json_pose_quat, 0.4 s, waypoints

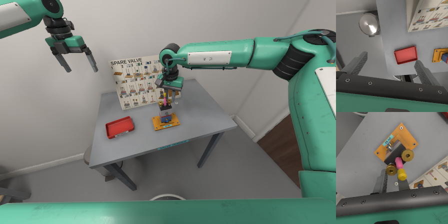R 577 -16 164, 0 0 -100, 31 95 0, 22. L 625 378 302, 0 0 -100, 0 -100 0, 110. Camera 136 0 529, 69 -1 -72, -1 -100 0
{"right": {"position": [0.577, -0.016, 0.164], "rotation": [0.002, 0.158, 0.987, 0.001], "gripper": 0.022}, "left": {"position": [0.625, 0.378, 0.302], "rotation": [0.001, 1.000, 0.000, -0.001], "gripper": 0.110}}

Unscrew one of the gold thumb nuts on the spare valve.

{"right": {"rotation": [0.002, 0.243, 0.970, 0.000], "gripper": 0.037}, "left": {"position": [0.624, 0.379, 0.302]}}
